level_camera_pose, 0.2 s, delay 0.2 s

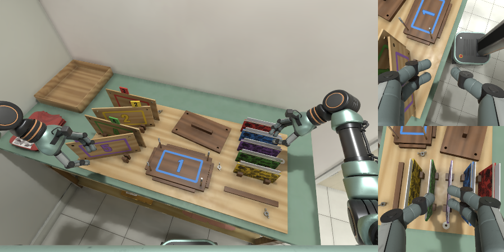R 336 616 387, -49 87 6, 17 3 99, 19, tips 0 -18 145, 12 18 146, -12 18 146. L -332 551 276, 50 87 0, 0 0 -100, 30, tips 0 24 145, 12 -23 146, -12 -23 146. Base. Head 0 54. Camera 1641, 0 81 58, 100 0 0
R584654347451587506517503599019t500500500i500500500m500500500 L417638319550587500500500400030t500500500i500500500m500500500 B500500500 E500500

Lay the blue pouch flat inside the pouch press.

R585665365454588510527503596020t500499501i500500501m500500501 Lt500500499
